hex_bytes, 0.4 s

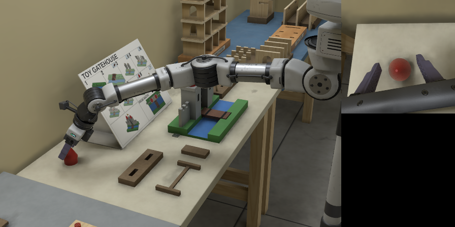R -373 791 1320, -52 85 10, 21 1 98, 72. Base. Camera 839, -2 45 89, 100 4 0

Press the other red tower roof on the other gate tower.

755805909800800800578800800800
